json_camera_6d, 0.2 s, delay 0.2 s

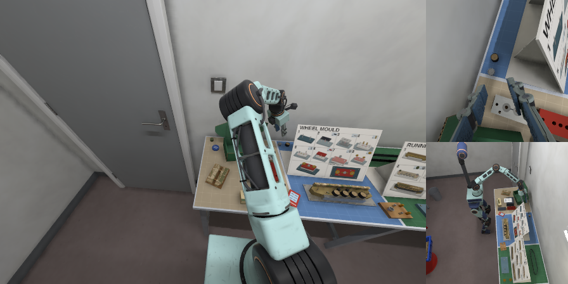R 404 -66 850, 45 48 76, 40 65 -65, 41. Base. Head 6 46. Camera 747, 0 -70 -72
{"arm": {"position": [0.404, -0.066, 0.850], "rotation": [0.800, -0.592, -0.097, 0.402, 0.649, -0.646], "gripper": 0.041}, "base": [0.000, 0.000, 0.000], "head": [0.099, 0.800]}

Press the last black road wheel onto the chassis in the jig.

{"arm": {"position": [0.425, -0.102, 0.868], "rotation": [0.803, -0.584, -0.124, 0.379, 0.660, -0.649], "gripper": 0.041}, "base": [0.000, 0.000, 0.000], "head": [0.099, 0.800]}
